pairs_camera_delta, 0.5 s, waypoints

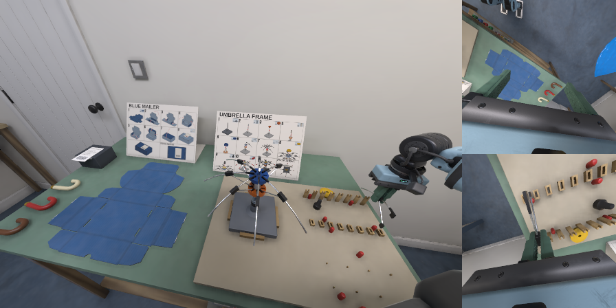R 499 151 522, -2 81 59, -97 -16 19, 8. L -513 7 102, 0 81 59, -98 13 -17, 110. Base. Head -12 36. Camera 1358, 0 -81 -59

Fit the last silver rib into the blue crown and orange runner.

R: position x=-117 y=-35 z=-33 rotation rx=-0.8 ry=+27.8 rz=+19.4 grip=-8 | L: position x=-1 y=+0 z=+0 | base forward=+0 left=+0 turn_left=+0.0
